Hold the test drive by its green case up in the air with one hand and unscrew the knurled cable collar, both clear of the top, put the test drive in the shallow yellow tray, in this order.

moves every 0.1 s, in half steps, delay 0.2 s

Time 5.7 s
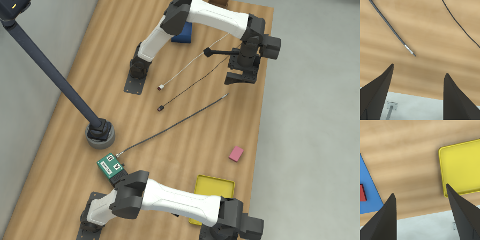C560 R531807329500600502519498598075 L558809472500600498518502598075

hold
R499496509502492497500
R497488524505480491500
R491482546510462487500
R478474571511442486500
R464464599514422480500
R445460619518404478500
R427466626520392479500
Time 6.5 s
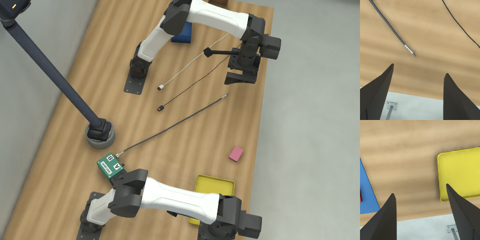C560 R530807332499600504509496599075 L558809472500600498518502598075

R413474623521384480500
R404486613520380482500
R399494603520380482500
R395502593523380481500
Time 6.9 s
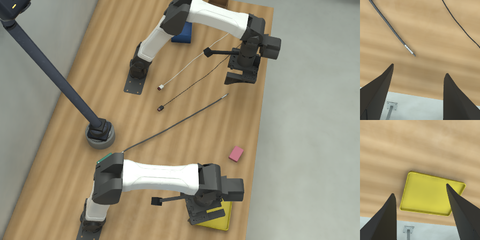C560 R519802350502599511465490593075 L558809472500600498518502598075

R392508582523380481500
R390514571526380480500
R389520561527380481500
R392528556527384481500
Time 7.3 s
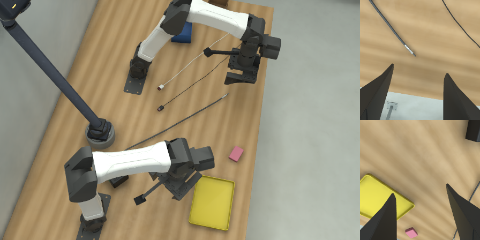C560 R502802364499598520420487559075 L558809472500600498518502598075

R393534555527386481500
R396538561527390481500
R400538570526398483500
R406536574523412486500
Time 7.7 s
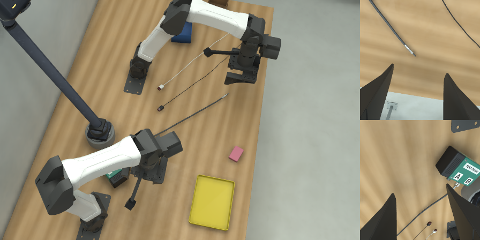C560 R484805372492596527401490508075 L558809472500600498518502598075

R413532571519428488500
R424528561515442490500
R435524550512454491500
R451520536510468492500
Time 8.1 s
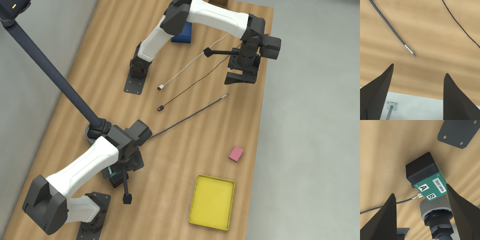C560 R468810380484595528408496460075 L558809472500600498518502598075

R465516523507478492500
R483512513504488493500
R495508509
hold
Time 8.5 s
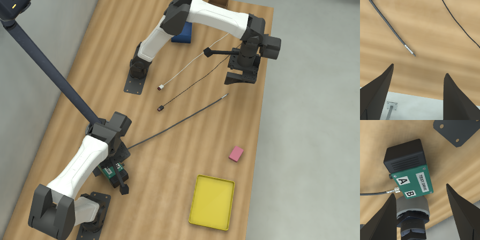C560 R458813386479594527420500439075 L558809472500600498518502598075

hold
R504506505503502495500
R508516519506502494500
R510526534510504495500
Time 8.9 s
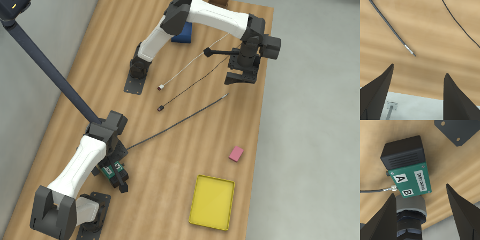C560 R457814387479594527422501437075 L558809472500600498518502598075

R511540544513504494500
R509552547513502494500
R505560538
R505562526505500496500
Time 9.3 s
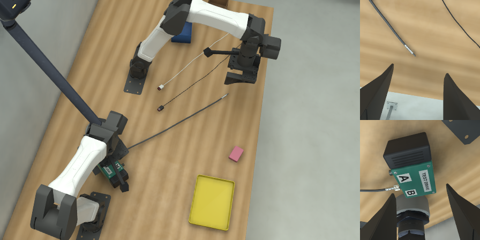C560 R457816389481593530422504438075 L558809472500600498518502598075

R504552516502502497500
R504540509
R504528505
R503518502499502497500
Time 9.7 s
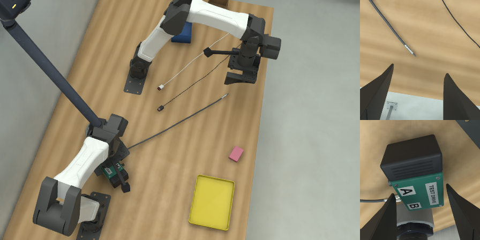C560 R457824392481593531422505437075 L558809472500600498518502598075

R503512502499502497500
hold
R503508502499502497470
hold
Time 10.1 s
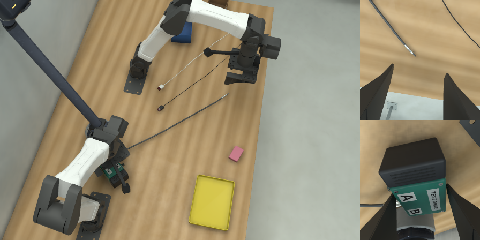C560 R457826392481593531422505437075 L558809472500600498518502598075

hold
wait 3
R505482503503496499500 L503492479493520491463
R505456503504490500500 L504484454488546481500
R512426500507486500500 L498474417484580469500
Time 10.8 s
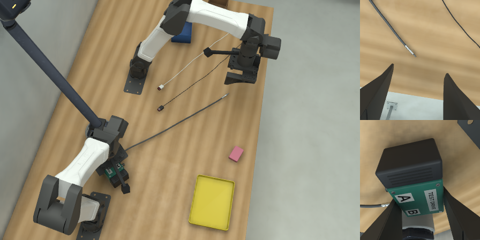C560 R457826392480593531422504437060 L558809472500600498518502598075

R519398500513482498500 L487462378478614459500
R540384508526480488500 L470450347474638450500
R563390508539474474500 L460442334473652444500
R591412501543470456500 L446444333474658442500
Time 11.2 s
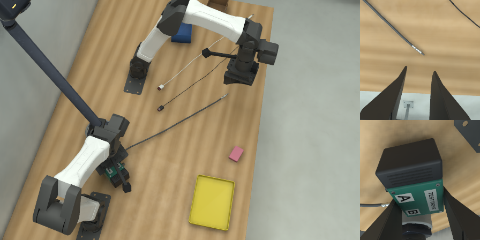C560 R459821391480593530424504435060 L557808465505600494542503591038

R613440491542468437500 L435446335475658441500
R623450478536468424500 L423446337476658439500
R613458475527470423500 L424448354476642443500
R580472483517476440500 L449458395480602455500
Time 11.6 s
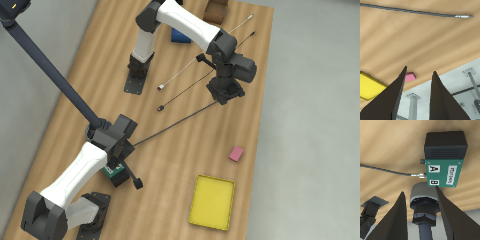C560 R471807392492588547431529434045 L547801441517595475591495541038

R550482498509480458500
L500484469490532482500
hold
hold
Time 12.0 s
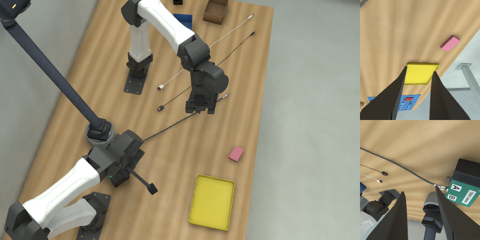C560 R483801388512581557448554434045 L536795424517589457596476487038

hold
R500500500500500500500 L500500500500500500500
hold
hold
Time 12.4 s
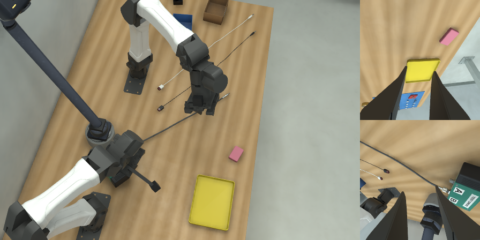C560 R484801388513580558453557432045 L537795423517588456595473483038

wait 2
R497502498498504503530
R479514492489516519500
R456526488479528539500
R426538488464538556500
R405538492456544565500
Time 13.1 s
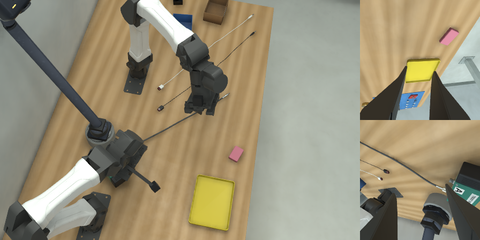C560 R483802389511581557451555432075 L537795423518588456595473483038

R390538497449546565500
R385536497448542560500
R396528498456534550500
R416518501467524539500
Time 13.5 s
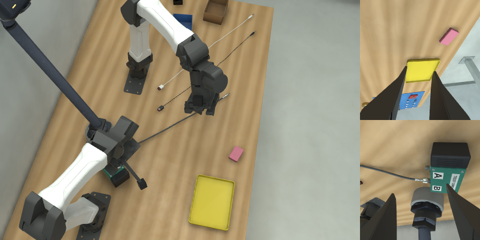C560 R469808391491591541432524431075 L537795423518588456595473483038

R442508500479516527500
hold
R476492502
hold
